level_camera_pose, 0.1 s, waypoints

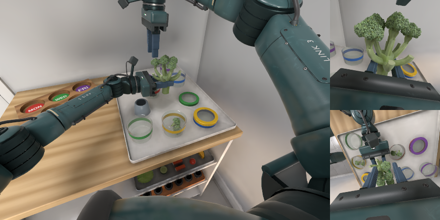R -43 188 502, -7 100 -5, -36 2 93, 42. L 14 299 489, 92 10 37, 37 0 -93, 33. Base. Head -21 43. Camera 1264, 0 68 73, 100 0 0
R489547376493600495464502593042 L504575372592510537537500407033 B500500500 E500500

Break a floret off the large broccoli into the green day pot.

R489555375493600495464502593042 L503575372592510537537500407020
